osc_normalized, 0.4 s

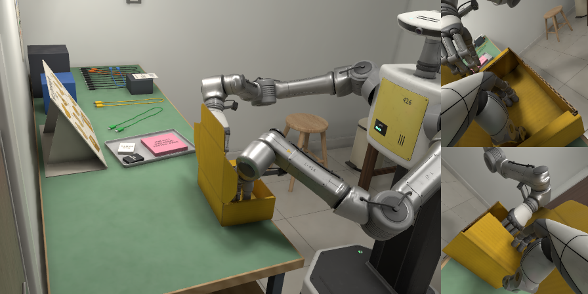R 715 -83 900, 25 21 -95, 0 98 22, 59, tips 13 15 134, 25 91 136, 7 88 135, -11 88 132. L 682 67 819, 0 -1 -100, 3 100 -1, 49, tips 13 -18 134, 25 -84 136, 6 -83 136, -11 -84 131. Base. Camera 1107 1010 1510, -31 -84 -44, -95 32 7

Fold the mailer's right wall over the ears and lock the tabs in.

[0.004, 0.035, -0.064, 0.136, -0.036, 0.070, -0.17, 0.000, 0.000, 0.000, 0.006, -0.008, -0.001, 0.000, 0.000, 0.000, 0.000, 0.000, 0.000, 0.000, 0.000, 0.000, 0.000, 0.000, 0.000, -0.05, 0.000, 0.000, 0.000, -0.007, 0.001, -0.003, 0.000, 0.000, 0.000, 0.000, 0.000, 0.000, 0.000, 0.000, 0.000]
